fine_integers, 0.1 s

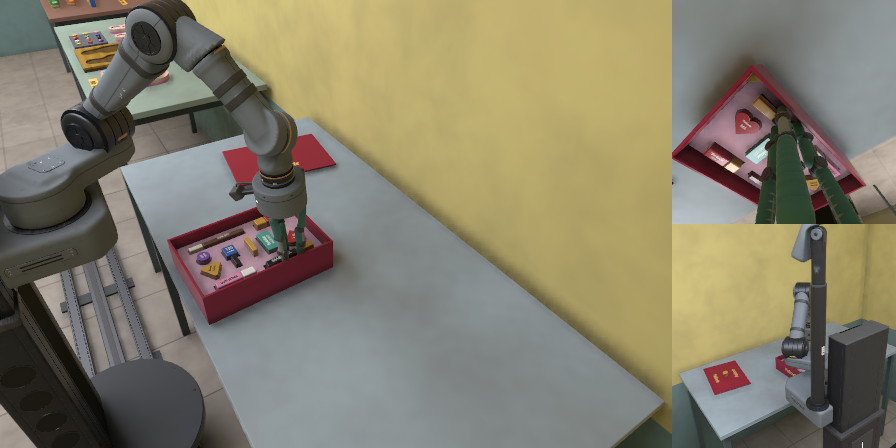R 463 -208 72, 7 2 -100, 5 -100 -2, 27. Base. Camera 154 -899 755, 41 66 -63, 85 -52 0
46293,-20780,7170,-31171,-710,-1173,2671,0,0,0

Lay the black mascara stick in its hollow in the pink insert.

46292,-20781,7168,-31169,-707,-1173,3688,6,-18,0
